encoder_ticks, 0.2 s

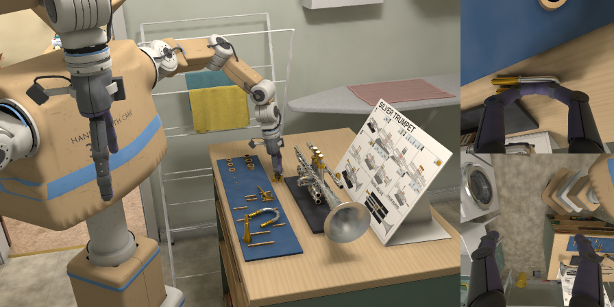R joints 163 26 -124 105 -84 61 27, 297 -259 480, 0 0 -100, -57 82 0, 126, tips 0 -74 146, 0 74 147. L joints 32 84 -73 83 -39 -3 11, 260 609 5, 17 4 -98, -22 97 0, 0, tips 0 3 129, 0 -8 129. Torso joints 627. Base. Camera 728 -716 784, -40 80 -44, 91 42 -6
3899,2349,635,3244,1091,2738,2354,126,0,-74,146,0,74,147,2417,3006,1214,2997,1607,2018,2170,0,0,3,129,0,-8,129,627,0,0,2048

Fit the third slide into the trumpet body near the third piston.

3899,2348,635,3243,1091,2739,2353,126,0,-74,146,0,74,147,2410,3007,1210,2964,1617,2043,2150,0,0,-1,126,0,2,124,627,0,0,2048
